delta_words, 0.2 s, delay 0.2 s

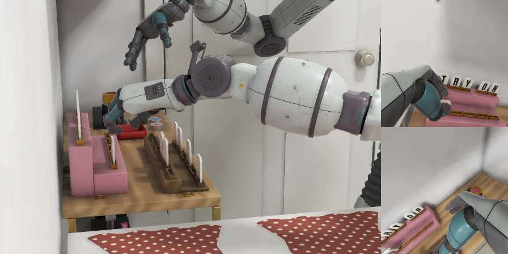R -119 221 1691, -9 65 -75, -77 43 47, 119, tips 21 -14 152, 30 130 154, 6 130 155. L -145 325 1315, -38 67 63, 90 12 42, 21, tips 22 -37 153, 30 -78 155, 6 -78 154. Base. Camera 482, 0 25 97, 100 1 0

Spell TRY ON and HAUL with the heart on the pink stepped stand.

R right 0 tipaway 0t500500500i500500500 L right 82 down 17 away 8 tipaway 1 cw 5 tipright 1 close 1t500499500m500500500 B500500500
